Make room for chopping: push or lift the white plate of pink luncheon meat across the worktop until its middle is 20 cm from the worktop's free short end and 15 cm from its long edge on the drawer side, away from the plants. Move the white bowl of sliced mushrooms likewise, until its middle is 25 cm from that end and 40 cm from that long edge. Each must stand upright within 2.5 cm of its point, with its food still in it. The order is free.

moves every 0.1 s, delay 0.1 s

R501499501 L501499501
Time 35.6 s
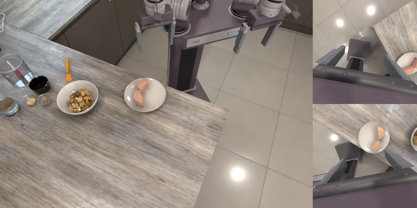C558 R496643408500600500405500468110e519570467 L585640402500600500405500468110e600581464

R498503502500499500500
R494509503500497500500
R488518504500494500500
R481527506500491500500
R475535507500489500500
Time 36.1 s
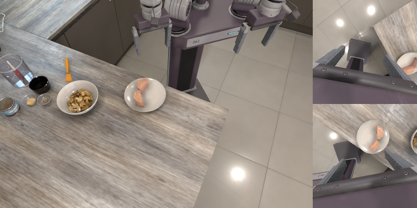C558 R492649409501600500408501462110e518570466 L585640402500600500405500468110e600581463

R472539508500488501500
R471541509499487501500
R471541509499487501500
R471541509500487501500
R471541509500487501500
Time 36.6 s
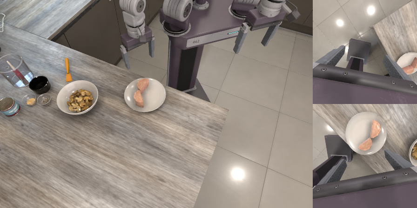C558 R476671413501600500419501442110e511571458 L585640402500600500405500468110e600581463

R471541509499487501500 L501500501
R470541509499487502500
R472539508500487502500
R475535507500488502500
R480527506500491501500
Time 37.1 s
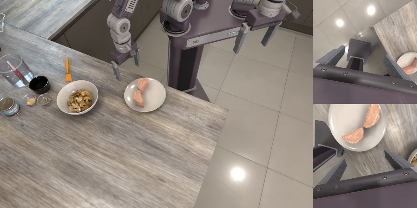C558 R461693417501600500435501424110e495578448 L585640402500600500405500468110e600581464

R486518504500494501500
R492510502
R498503502499499501500
hold
hold
